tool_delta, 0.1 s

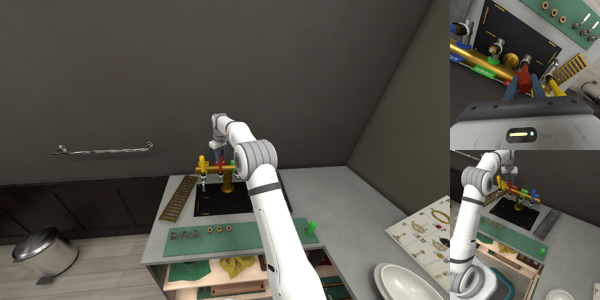R -26 487 685, 0 100 0, -77 0 -64, 26. Base. Camera 806, 0 53 85, 100 0 0

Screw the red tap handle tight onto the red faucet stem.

R500500497500500500474 B500500500
